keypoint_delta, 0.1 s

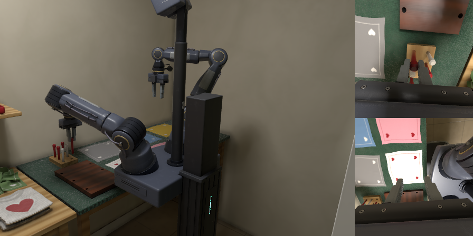R -97 277 1444, 0 100 0, 78 0 -63, 45. L -567 530 1388, 0 100 0, -62 0 -78, 17. Base. Camera 680, 1 27 96, 100 -4 0

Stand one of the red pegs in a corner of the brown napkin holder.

R500500500 L532494479512499513491499487 B500500500
